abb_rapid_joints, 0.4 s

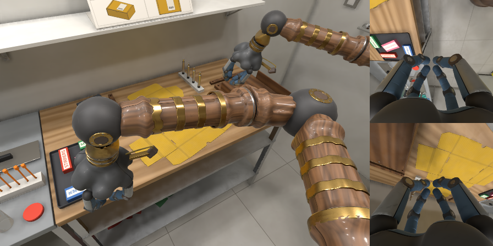R joints 46 85 -82 88 77 -77 -33, 858 -252 1072, 34 15 -93, 21 95 23, 17, tips 0 -18 178, 18 0 179, 0 18 178, -18 0 178. L joints -47 87 83 126 -86 -87 -36, 581 377 1077, 13 16 -98, -73 -65 -20, 17, tips 0 19 179, 18 0 178, 0 -18 178, -19 0 179. Torso joints 343. Base. Camera 263 338 1607, 60 -36 -72, -49 -87 3
T_ROB_R: MoveAbsJ [45.7,84.5,-81.6,88.0,77.2,-77.1,-33.5], vmax, fine, tool0;
T_ROB_R: g_MoveTo 17.2;
T_ROB_R: Set_thumb [0.0,-18.4,178.4];
T_ROB_R: Set_index [18.4,0.0,178.5];
T_ROB_R: Set_middle [0.0,18.4,178.5];
T_ROB_R: Set_ring [-18.4,0.0,178.5];
T_ROB_L: MoveAbsJ [-47.0,87.1,83.2,125.6,-85.7,-86.9,-36.5], vmax, fine, tool0;
T_ROB_L: g_MoveTo 17.2;
T_ROB_L: Set_thumb [0.0,18.7,178.7];
T_ROB_L: Set_index [18.3,0.0,178.4];
T_ROB_L: Set_middle [0.0,-18.2,178.4];
T_ROB_L: Set_ring [-18.6,0.0,178.7];
Set_torso [342.7];
Set_base [0.0,0.0,0.0];

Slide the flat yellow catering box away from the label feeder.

T_ROB_R: MoveAbsJ [42.9,75.2,-75.6,85.9,64.8,-75.1,-31.9], vmax, fine, tool0;
T_ROB_R: g_MoveTo 17.6;
T_ROB_R: Set_index [19.0,0.0,178.5];
T_ROB_R: Set_middle [0.0,19.0,178.5];
T_ROB_R: Set_ring [-19.0,0.0,178.5];
T_ROB_L: MoveAbsJ [-47.0,87.0,83.3,125.7,-85.5,-86.8,-36.5], vmax, fine, tool0;
T_ROB_L: Set_thumb [0.0,18.5,178.7];
T_ROB_L: Set_index [18.5,0.0,178.4];
T_ROB_L: Set_middle [0.0,-18.3,178.4];
T_ROB_L: Set_ring [-18.7,0.0,178.4];
Set_torso [344.5];
Set_base [0.1,0.0,0.0];
